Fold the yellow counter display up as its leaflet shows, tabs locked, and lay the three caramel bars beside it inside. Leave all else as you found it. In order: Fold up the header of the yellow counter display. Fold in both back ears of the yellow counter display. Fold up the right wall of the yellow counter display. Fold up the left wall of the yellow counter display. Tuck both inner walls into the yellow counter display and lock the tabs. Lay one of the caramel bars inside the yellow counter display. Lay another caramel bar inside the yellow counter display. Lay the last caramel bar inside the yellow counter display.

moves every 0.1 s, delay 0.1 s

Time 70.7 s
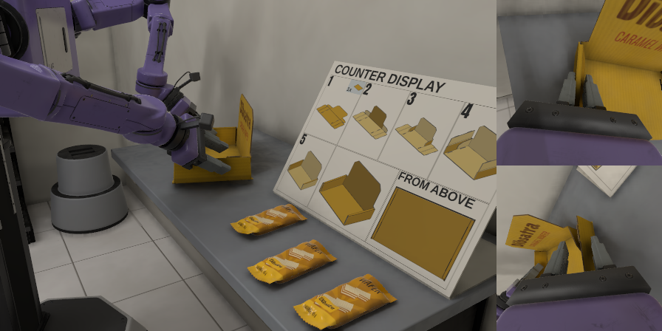C520 R485581473563557552510561421044e409516380 L475588543574568501508492401018e427502611

R508510492485494507500
R507512494485494508500
R505515497486495507500
R504516501488496507505
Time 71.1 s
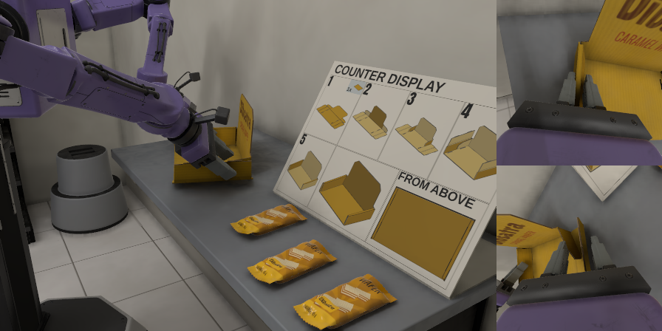C520 R488584471555570545512547413044e414511382 L475588543574568501508492401018e427502611

R501514509496497506500
R499509515504498505509
R498507518509499504500
R498505517509500503494
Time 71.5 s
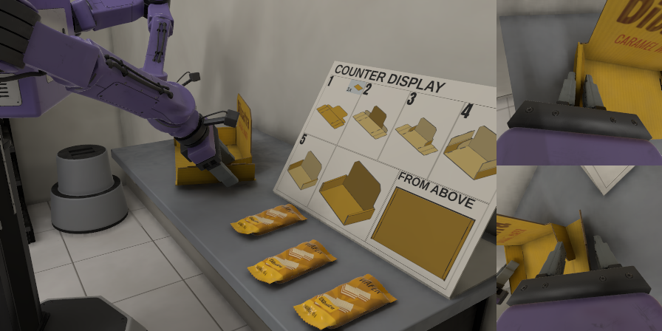C520 R488588474548575545512545411055e421507387 L475588543574567502509492401018e427502610

R500501515500500501500
R500497512490501499500
R499492513484500496500
R498489515483501495500
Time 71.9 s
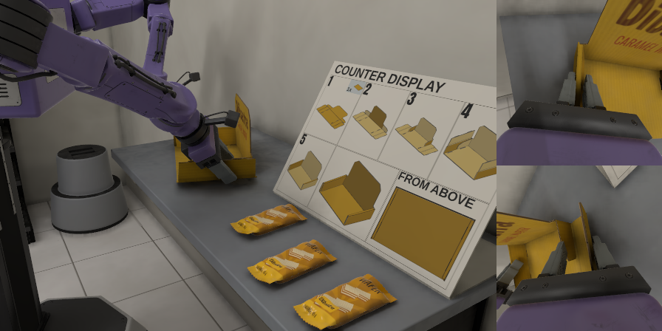C520 R487588478548578541512541409050e426506390 L475588544574567502509493401018e427502610

R499491513489501496500
R499495509
hold
hold
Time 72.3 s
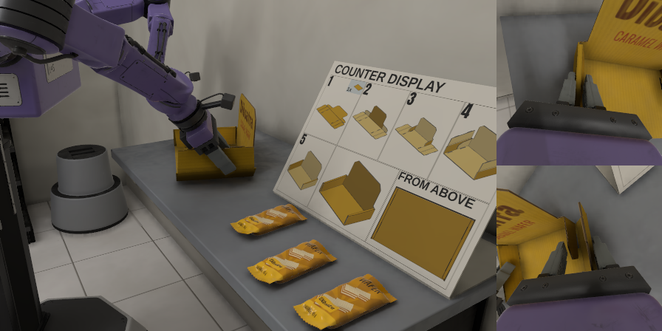C520 R487585481551580532512530405050e430503394 L475588544574567502509493401018e427502610

hold
R499502504501495507500
R498500506502492512505
R498494512507492512500
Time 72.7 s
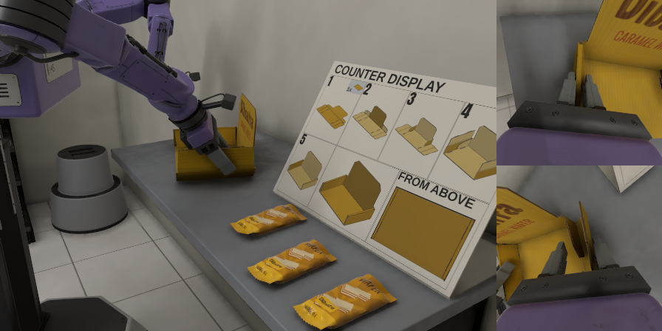C520 R487586481547582533513530406050e430503395 L475588544574567502509493401018e427502610

R498488516512496507513
R498484517517501500500
R497483515519504495509
R497485512521506492500
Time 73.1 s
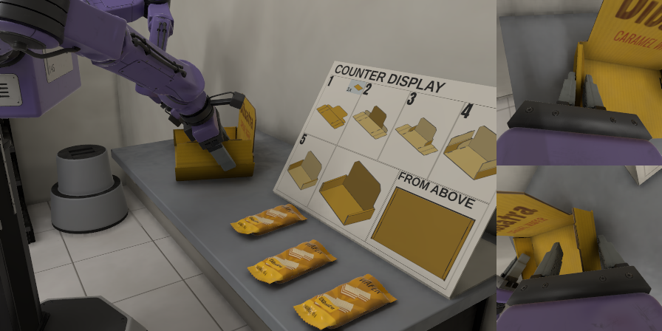C520 R486582486540580546514544411077e429501395 L475588543574568501508493401018e427502610

R497487510521507491504
R498489506521508491500
R498491504520509491500
R498493501520510492500
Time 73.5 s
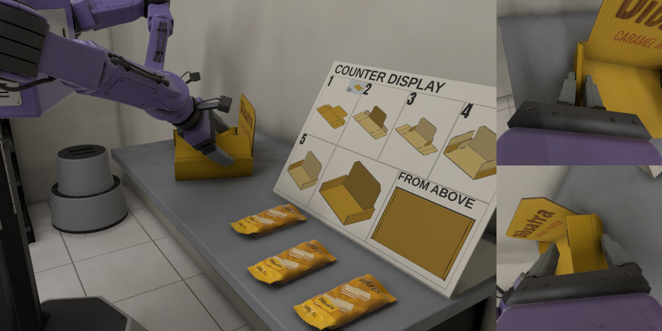C520 R485578489552563558513562422081e423511388 L475588543574568501508493401018e427502610

R498495500519509493500
R499496499514507495500
hold
hold
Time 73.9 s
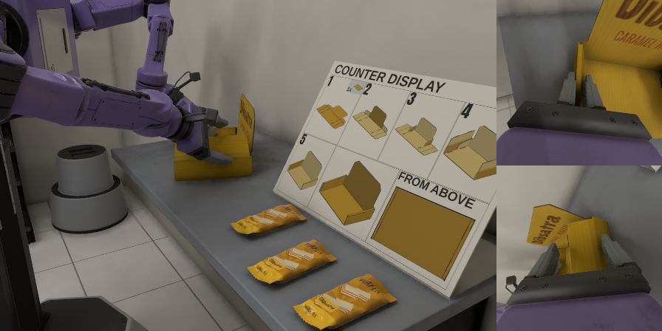C520 R485576488562547563511575434081e416522383 L475588543574568501508493401018e427502611

hold
hold
R500500497506501501500 L501502499
R501501493512503501495
R501503490517503502500
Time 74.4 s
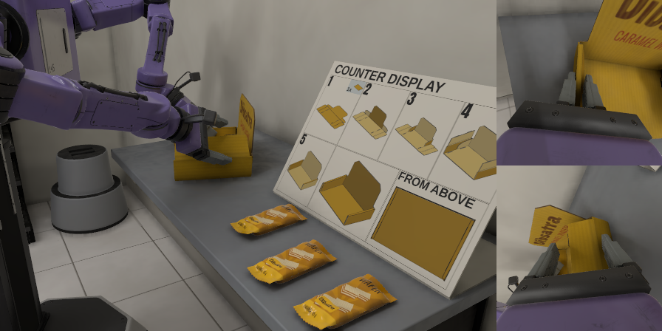C520 R485576488563545563511576436081e415523383 L475588543574568501508493401018e427502611

R501506490518501502485
R501509490
R501510494506500501485
R501506497499500500500
